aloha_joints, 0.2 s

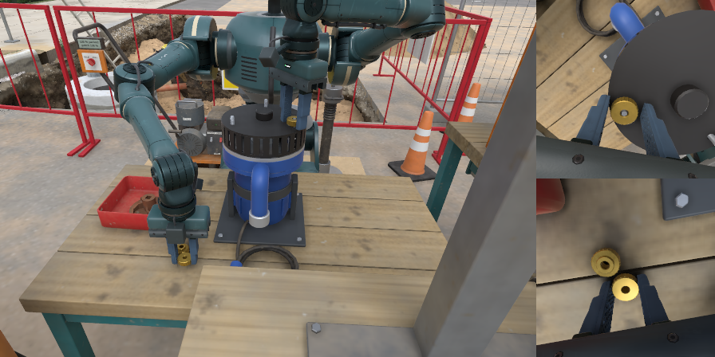R joints 86 18 -104 54 -84 76 -148, 600 -159 736, 0 -1 -100, -5 100 -1, 29. L joints 119 19 -100 83 -63 93 11, 470 55 1000, 0 -1 -100, -78 -63 1, 38. Torso joints 265. Base. Camera 1110 24 1260, -85 -2 -53, -4 100 3
[2.075, 0.334, -1.749, 1.443, -1.093, 1.622, 0.186, 0.35, 1.510, 0.318, -1.820, 0.935, -1.465, 1.322, -2.581, 0.26, 0.265, 0.000, 0.000, 0.000]

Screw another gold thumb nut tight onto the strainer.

[2.132, 0.326, -1.826, 1.449, -1.037, 1.572, 0.685, 0.35, 1.525, 0.323, -1.817, 0.947, -1.462, 1.337, -2.576, 0.01, 0.265, 0.000, 0.000, 0.000]
